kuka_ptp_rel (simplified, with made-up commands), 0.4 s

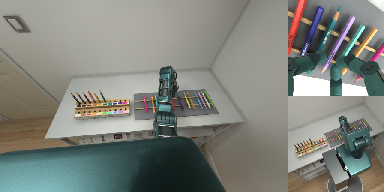R joints -77 49 62 -27 -103 -108, 218 531 89, -22 4 -97, -97 4 22, 12, tips 0 -26 153, 7 4 152, -8 4 153. Torso joints 569. Base. Head 85 52. Camera 37 75 717, 5 61 -79, 100 -9 0

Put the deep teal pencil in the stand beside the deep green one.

PTP_REL {A1 -0.27, A2 -0.73, A3 -2.83, A4 -2.68, A5 3.61, A6 -0.98}
GRIP(11.2)
